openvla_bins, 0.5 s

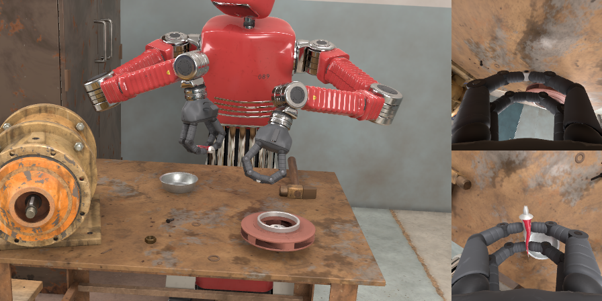R -56 7 1509, 13 96 24, -81 24 -53, 7, tips 18 -11 131, 18 12 130, -18 9 131, -18 -7 131. L 81 80 1397, -35 92 -16, 94 34 -7, 4, tips 19 9 129, 18 -11 130, -18 -5 129, -18 5 129. Camera 561, 5 -96 -28

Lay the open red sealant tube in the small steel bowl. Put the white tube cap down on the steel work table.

71 145 173 130 74 143 0 128 129 127 128 128 128 127 128 128 128 128 128 120 170 165 117 146 88 0 128 128 128 129 128 128 128 128 128 128 128 128
